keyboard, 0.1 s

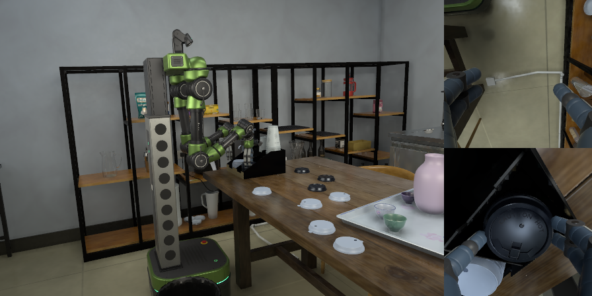R 147 431 1968, 0 100 0, -32 0 -95, 77, tips 0 -47 146, 12 47 147, -12 48 147. L 26 492 2467, 0 100 0, -15 0 99, 88, tips 0 53 146, 12 -52 147, -12 -52 147. Base. Camera 1276, -1 17 99, 100 5 0

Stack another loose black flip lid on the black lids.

R> f1 x15
